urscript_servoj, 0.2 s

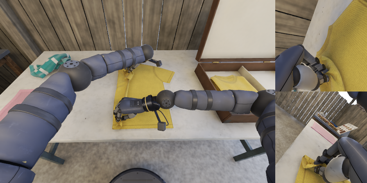R joints 72 37 -96 117 99 -17 -32, 373 80 28, -1 50 -86, -2 86 50, 0, tips 15 38 124, 22 50 126, 6 48 126, -13 47 121, -28 49 109. L joints 86 -2 -97 49 44 -82 50, 708 49 38, -1 50 -87, -100 -3 -1, 0, tips 17 -37 125, 22 -51 126, 6 -50 126, -12 -47 122, -27 -49 109. Torso joints 560. Base. Head 0 49. Camera 128 -1 489, 66 0 -75, 0 -100 0
servoj([1.2601, 0.6460, -1.6745, 2.0426, 1.7220, -0.2974, -0.5514]) # right
rq_move(255) # right
set_thumb([0.015, 0.038, 0.124]) # right
set_index([0.022, 0.050, 0.126]) # right
set_middle([0.006, 0.048, 0.126]) # right
set_ring([-0.013, 0.047, 0.121]) # right
set_little([-0.028, 0.049, 0.109]) # right
servoj([1.4970, -0.0413, -1.6852, 0.8575, 0.7663, -1.4351, 0.8671]) # left
rq_move(255) # left
set_thumb([0.017, -0.037, 0.125]) # left
set_index([0.022, -0.051, 0.126]) # left
set_middle([0.006, -0.050, 0.126]) # left
set_ring([-0.012, -0.047, 0.122]) # left
set_little([-0.027, -0.049, 0.109]) # left
set_torso([0.560])
set_base([0.000, 0.000, 0.0000])
set_head([-0.0011, 0.8497])

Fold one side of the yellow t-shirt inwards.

set_thumb([0.021, 0.078, 0.102]) # right
set_index([0.018, 0.025, 0.113]) # right
set_middle([0.005, 0.035, 0.118]) # right
set_ring([-0.013, 0.048, 0.122]) # right
set_little([-0.027, 0.049, 0.109]) # right
servoj([1.4983, -0.0410, -1.6842, 0.8576, 0.7679, -1.4365, 0.8643]) # left
set_thumb([0.021, -0.081, 0.100]) # left
set_index([0.018, -0.025, 0.113]) # left
set_middle([0.005, -0.037, 0.119]) # left
set_base([0.000, 0.000, 0.0003])
